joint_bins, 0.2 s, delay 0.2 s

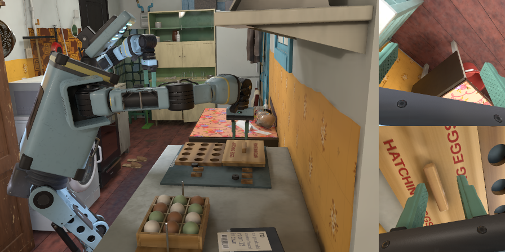R joints 119 39 -96 59 95 -90 -32, 633 -362 113, -1 0 -100, -79 62 1, 40. L joints 140 39 -86 107 115 -103 71, 430 168 295, 0 0 -100, 0 100 0, 110. Torso joints 422. Base. Camera -148 -1580 540, 40 88 -25, 91 -42 -3

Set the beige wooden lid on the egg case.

127 119 129 115 127 128 121 93 128 128 128 128 128 128 128 255 128 128 128 128
